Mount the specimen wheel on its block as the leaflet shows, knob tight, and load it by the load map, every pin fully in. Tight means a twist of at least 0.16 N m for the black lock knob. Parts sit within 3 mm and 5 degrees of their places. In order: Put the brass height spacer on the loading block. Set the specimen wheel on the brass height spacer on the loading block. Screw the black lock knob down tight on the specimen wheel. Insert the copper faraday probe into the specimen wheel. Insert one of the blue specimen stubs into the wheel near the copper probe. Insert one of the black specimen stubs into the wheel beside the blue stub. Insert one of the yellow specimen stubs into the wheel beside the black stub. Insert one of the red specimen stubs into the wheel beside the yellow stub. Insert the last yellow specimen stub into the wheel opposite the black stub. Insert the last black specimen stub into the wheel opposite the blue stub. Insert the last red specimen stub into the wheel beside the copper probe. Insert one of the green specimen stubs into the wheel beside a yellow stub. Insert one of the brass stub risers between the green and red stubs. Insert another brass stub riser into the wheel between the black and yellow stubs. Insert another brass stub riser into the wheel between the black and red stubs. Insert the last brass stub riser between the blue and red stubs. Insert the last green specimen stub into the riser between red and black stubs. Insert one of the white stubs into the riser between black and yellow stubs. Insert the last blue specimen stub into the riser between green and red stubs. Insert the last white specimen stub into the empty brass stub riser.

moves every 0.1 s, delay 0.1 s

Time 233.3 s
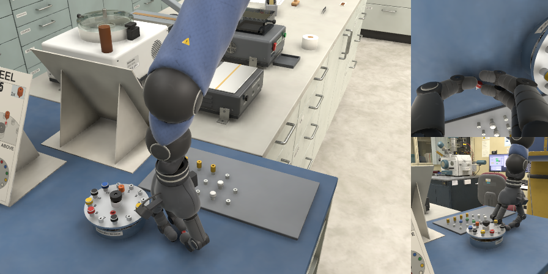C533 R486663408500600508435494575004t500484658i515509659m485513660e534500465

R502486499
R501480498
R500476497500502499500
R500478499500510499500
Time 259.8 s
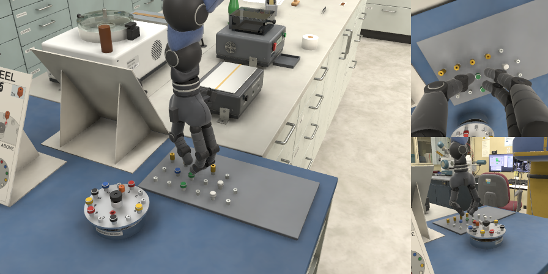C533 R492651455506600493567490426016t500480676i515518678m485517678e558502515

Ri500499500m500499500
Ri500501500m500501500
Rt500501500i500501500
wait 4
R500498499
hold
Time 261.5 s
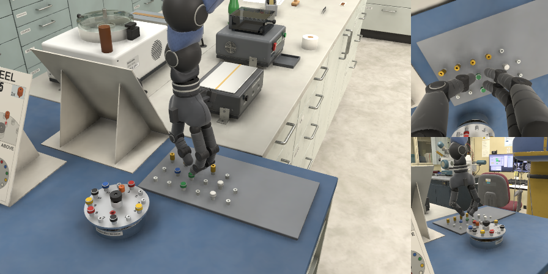C533 R491651456507600493567490426015t500481676i515519678m485518678e558502515

R501511500
R501511499
R501508498
R501504498
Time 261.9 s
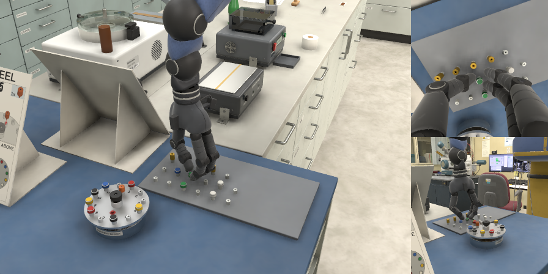C533 R492656456507600493567490426015t500481676i515519678m485518678e557506515

R501501499
hold
hold
hold
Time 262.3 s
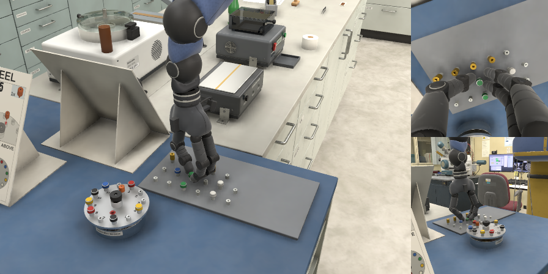C533 R492657456507600493567490426015t500481676i515519678m485518678e557507515

hold
Rt500504500i500495500m500496500
hold
Ri500495500m500496500
Rt500504501i500495500m500501500
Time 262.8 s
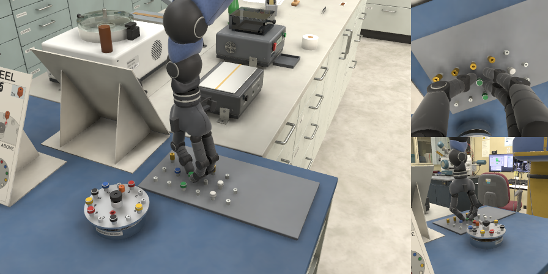C533 R492657456507600493567490426010t500483676i515515678m485517678e557507515

Ri500495500
Rt500499500i500495500
Rt500501499i500499499m500498499
Rt500503499i500499499m500496499
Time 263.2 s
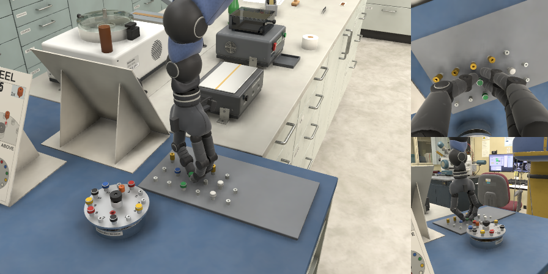C533 R492657456507600493567490426006t500486677i515510678m485518678e557507515

Rt500504499
hold
hold
Rm500496499
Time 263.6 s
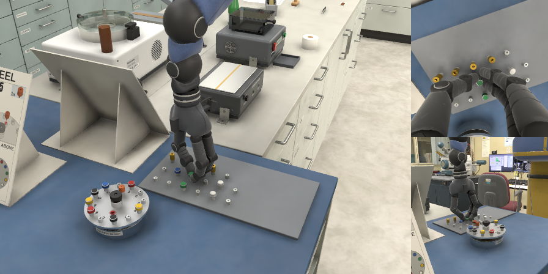C533 R492657456507600493567490426004t500487676i515509677m485517678e557507515

hold
Rt500503499
hold
R501497499
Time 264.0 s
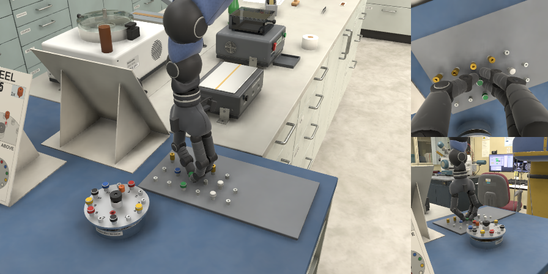C533 R492657456507600493567490426004t500487676i515509677m485517678e557507515

R501493499
R500488499
R500483499
R497478494500497500500
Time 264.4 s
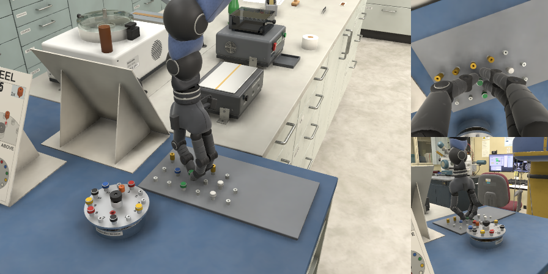C533 R492655456506600493567490426004t500487676i515509677m485517678e558505515

R491474486500493500500e492483487
R483474476500487500500e484482475
R476475468500482500500e477485463
R472479462500479499500e474489456
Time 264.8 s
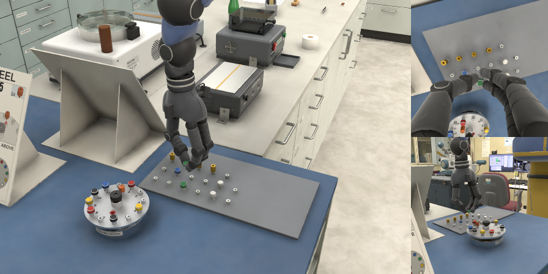C533 R488645451507600493574490434004t500487676i515509677m485517678e555498511

R470481461501478500500e476502459
R470486461501479500500
R470491461500479500500
R473499464500482500500
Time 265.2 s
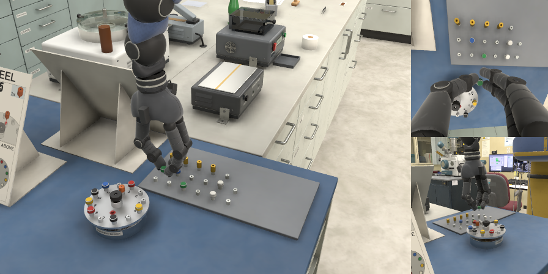C533 R475638436509599496591490460004t500487676i515509677m485517678e545496493

R480509472500487501500
R489515483500492501500
R496513494
R500508499
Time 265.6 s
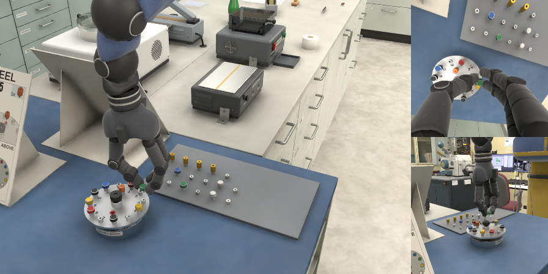C533 R466641424510599498597489479004t500487676i515509677m485517678e538499477

hold
hold
R501499498
hold
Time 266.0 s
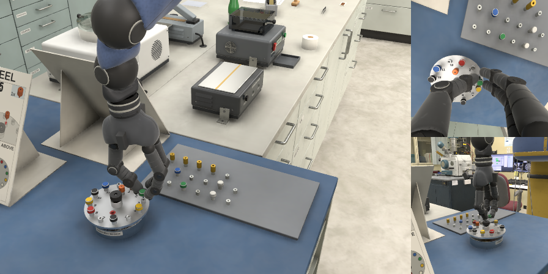C533 R466643424510600498597490480004t500487676i515509677m485517678e538500477

hold
hold
hold
hold
hold
